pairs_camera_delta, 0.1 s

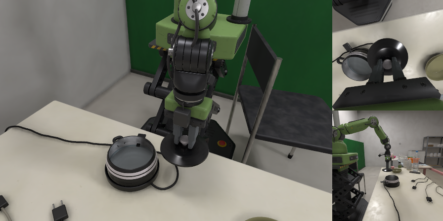R 47 72 568, -2 80 60, 91 27 -33, 25. Camera 1116, 2 -80 -60

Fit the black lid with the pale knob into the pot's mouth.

position x=-56 y=-5 z=+5 rotation rx=+0.1 ry=+0.0 rz=+0.1 grip=-25
